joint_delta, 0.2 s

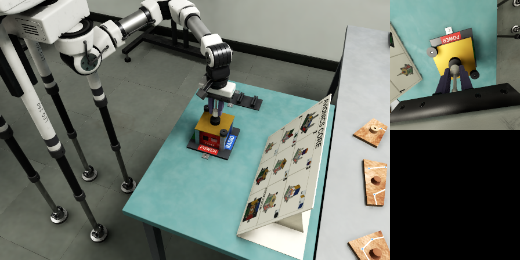R joints -64 102 88 111 79 87 46, 697 65 147, 1 1 -100, -100 5 -1, 21. Torso joints 625. Base. Camera 915 -693 884, -25 64 -73, 93 36 -1

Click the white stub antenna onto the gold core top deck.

R500497504501504497499479 B500500500
